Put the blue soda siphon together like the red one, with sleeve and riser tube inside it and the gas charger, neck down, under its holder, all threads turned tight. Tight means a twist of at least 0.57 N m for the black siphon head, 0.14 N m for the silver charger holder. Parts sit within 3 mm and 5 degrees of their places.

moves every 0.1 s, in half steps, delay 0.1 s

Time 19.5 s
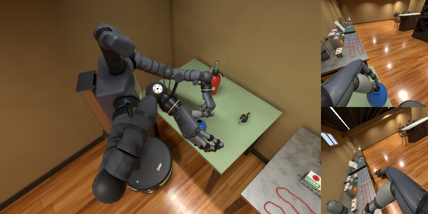C552 R531630326587549502503499400096t515488623i520606624m504601625r487605622l472604602e450632286 L538724404455584470444500583000t515459624i517448626m507456568r490459561l478459555e494715488

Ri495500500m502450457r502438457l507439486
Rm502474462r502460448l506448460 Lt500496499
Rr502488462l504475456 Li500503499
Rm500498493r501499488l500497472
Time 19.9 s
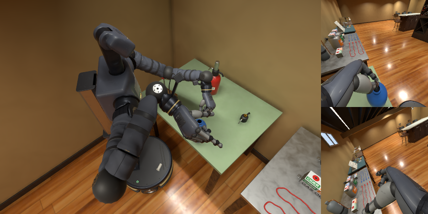C552 R531630326587549502503499400072t515488623i515605624m506544582r490540575l479539578e450632286 L538724404455584470444500583000t515460624i517448626m507456568r490459561l478459555e494715489

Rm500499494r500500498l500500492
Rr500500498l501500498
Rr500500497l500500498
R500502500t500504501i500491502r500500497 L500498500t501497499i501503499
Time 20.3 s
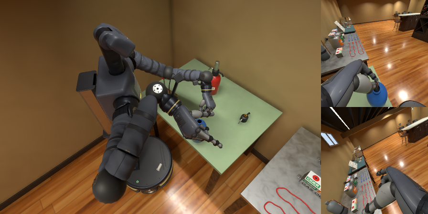C552 R531630326587549502503499400072t515488623i515605624m506543574r490540568l479538562e450632286 L538724404455584470444500583000t515459624i517448626m507456568r490459561l478459555e494715489

R508510498505500503500t500512502i500483502e496498499 L500488500t500504500i500496501m500500501r500500501l500501501
R518520495511498505500t500511501i500484501e494500501 L500476500t500516500i499483501m500500504r500500502l501501503
R533536491520498509500t500512500i500489500e506514495 L500458500t500522500i498477501m500500505r500499503l501501503
R542554488527498514500t500510500i500489500 L499444502t500520500i498478499m500500504r500500503l501501503
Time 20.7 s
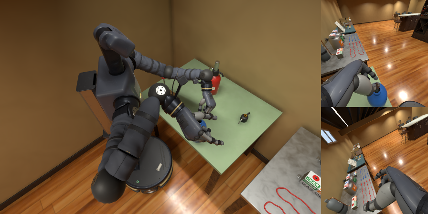C552 R534633325586551506504504400051t515499625i515588626m506543574r490540566l478539560e450632286 L538720404455584470444500583006t515468624i516438627m507456571r490459562l479461557e494714488

R551568486532498517500t500511500i500488500 L498438513500496500500i499488499l500500502e516472518
R552574485535498516500t500512500i500496500 L495440528497492501500i500496499e514464546
R550580488535500516500t500510500i500496500 L489446551497486501500r500501501e500468570
R544584492534502518500t500501500i500494500 L484452569496482502500e485482575
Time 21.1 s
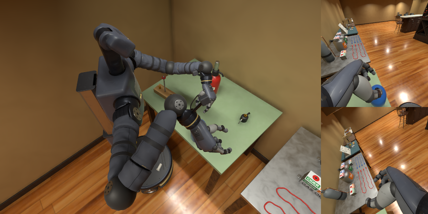C552 R544648323579558520503529404032t515513625i515578626m506543574r490540566l478539560e456642283 L538708408457584468441501581030t515484624i515422626m507456574r490459565l479461559e498708493

R539588493534502518500t500509499i501484498m500500498r500501498l501501498 L482454580496480502500e474492574
R537592492534504518500t500499500i500499500m500501500r500501500l501500500 L481458581496478502500t500499500i500501499e470490576
R534598492533506520500t500502500i500505500r500500501e537596503 L482458580495478504500e465488576
R530604491532506520500e528598509 L482458580495480504500i500501500
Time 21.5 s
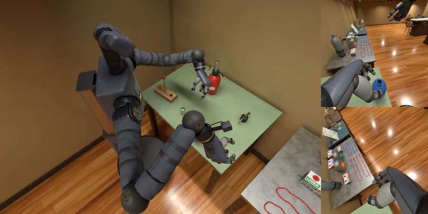C552 R552667321572561533496552414024t515518624i515570625m506544573r490541565l479539559e464659282 L534698424462583459429503570029t515484624i515423625m507456574r490460566l479461559e493705509

R524606497531508519500m500500501e520596514 L481458581496480502500
R518608498530508520500e513584516 L481458581496478502500
R512608501530508520500e503574517 L481458581496478502500
R508610503528510519500 L481458581495478504500
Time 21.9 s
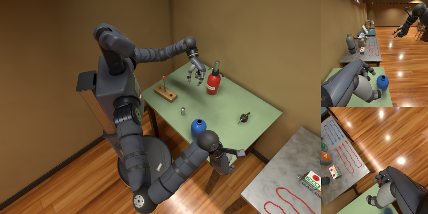C552 R557690321564562545483569429027t515518625i515576625m506544574r490540566l479539560e469679285 L530689441468581450418504558029t515484624i515423626m507456574r490460566l479461559e485702523

R502610504525512520500 L482458580496478502500
R498610506525512520500 L482458580496480502500
R492608509525512520500 L480458579496480502500
R488608511525512520500 L480458579496478502500
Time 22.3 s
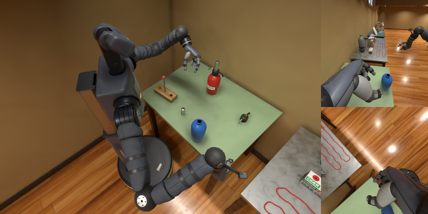C552 R557714322559562552467577446027t515518625i515576625m506544574r490540566l479539560e467692289 L527680458476578443410504544029t515484624i515424626m507456574r490460566l479461559e474698535

R481608514524512519500 L481458581496478502500
R477608516521512519500 L481458581495478504500
R472606517520512521500 L482458580495478504500
R468604519520512521500e477552530 L482458580496480502500
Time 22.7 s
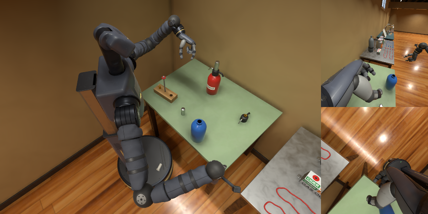C552 R553737326555560557451579463027t515518625i515576625m506544574r490540566l479539560e463704293 L523670475485576437404504528029t515484624i515424626m507456574r490460566l479461559e462693545

R464602521521514519500 L482458580496480502500
R460600523518514520500 L480458579496478502500
R456596526516514518500 L480458579496478502500e450476519
R452594528516514518500 L480458579496478502500e455478516
